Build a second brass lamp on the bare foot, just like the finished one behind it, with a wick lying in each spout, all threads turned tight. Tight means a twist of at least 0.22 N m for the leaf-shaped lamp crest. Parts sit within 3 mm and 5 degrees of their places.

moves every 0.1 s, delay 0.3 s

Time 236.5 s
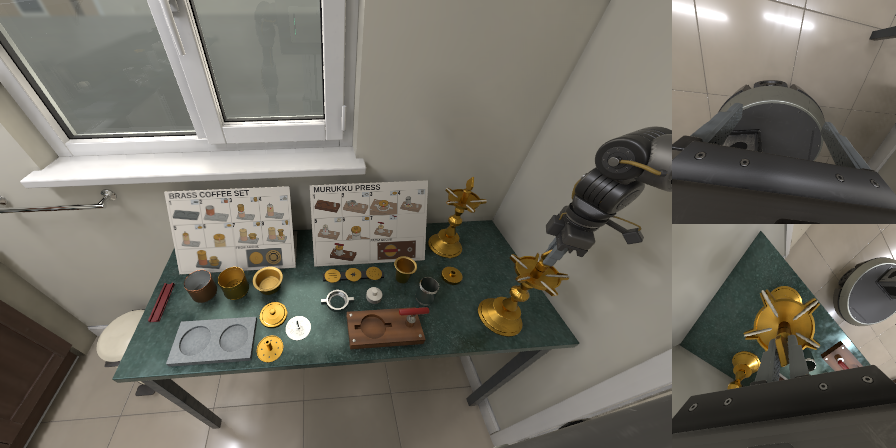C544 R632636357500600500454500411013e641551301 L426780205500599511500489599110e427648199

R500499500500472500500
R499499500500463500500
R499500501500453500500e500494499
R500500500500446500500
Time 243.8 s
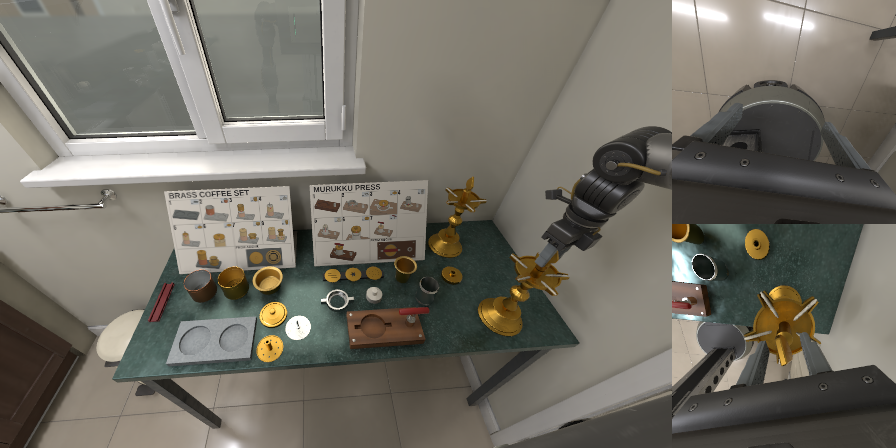C544 R632636357500600500592500540044e641545301 L426780205500599511500489599110e427647198

R500499500500503500500
R500500500500508500500
R500500500500515500500
R500500500500526500500
R500500500501536500500
R500500500501547500497
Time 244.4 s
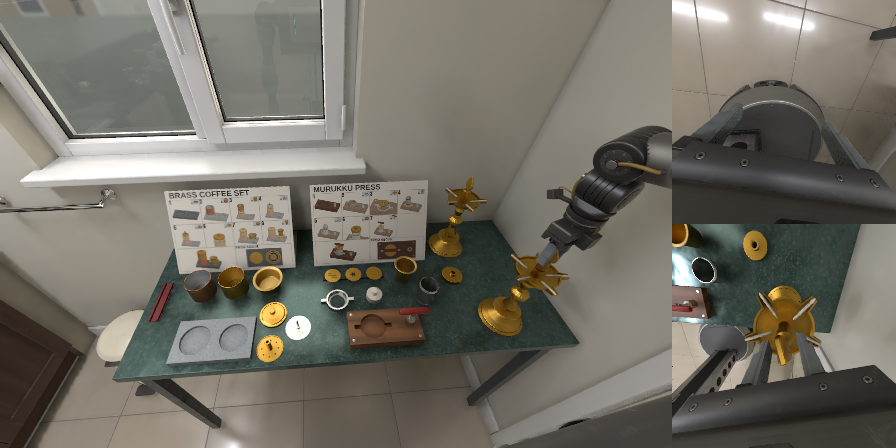C544 R632636357500600500595500532021e641546301 L426780205500599511500489599110e427647198

R500500500500554500500
R500500500500558500500
R500500500500559500500
R500500500500558500500
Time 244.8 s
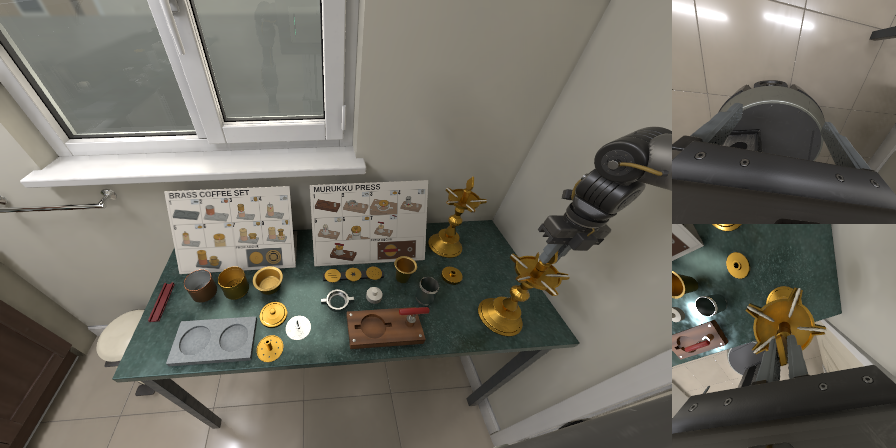C544 R632636357500600501598500478011e641547300 L426780205500599511500489599110e427647198

R500500499500559500500e500500500
R500500499500558500503
R500500499500559500500
R500499499500558500500
